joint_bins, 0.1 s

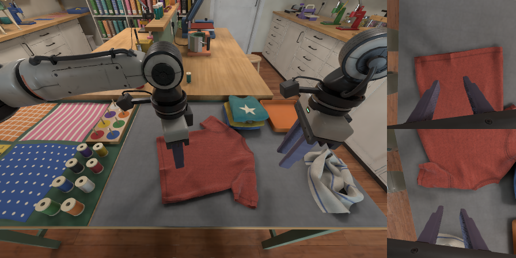R joints 118 61 -108 121 -73 87 -15, 371 -248 925, -2 4 -100, 96 -29 -3, 38. L joints 95 23 -86 107 96 -94 9, 392 47 902, 0 0 -100, 97 26 0, 54. Torso joints 288. Base. Head 0 46. Camera 151 0 1258, 70 0 -72, 0 -100 0

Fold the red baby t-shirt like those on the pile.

128 127 130 131 129 130 121 75 128 133 129 134 129 128 129 104 128 128 128 128 128 128
